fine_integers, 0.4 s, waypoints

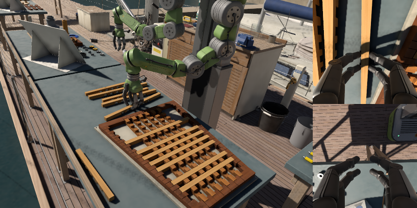R 214 -608 85, 0 0 -100, 0 100 0, 23, tips 18 -19 146, 18 19 146, -18 19 146, -18 -19 146. L 484 49 19, 0 0 -100, -19 98 0, 18, tips 18 17 146, 18 -17 147, -18 -17 146, -18 16 147. Base. Camera 992 885 633, -53 -67 -52, -81 58 7
21442,-60760,8519,2,31409,-4,2275,1842,-1928,14642,1842,1948,14647,-1842,1948,14647,-1842,-1949,14649,48397,4940,1944,3036,-31215,56,1763,1818,1687,14622,1842,-1676,14650,-1842,-1699,14643,-1842,1638,14684,0,0,0

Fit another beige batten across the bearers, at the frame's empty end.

21455,-60765,8517,0,31412,-2,2265,1842,-1949,14723,1842,1901,14692,-1842,1901,14692,-1842,-1900,14694,48399,4954,2240,3043,-31236,58,21,1817,-427,13665,1842,1367,13090,-1842,1300,13088,-1842,-1481,13063,2,7,0
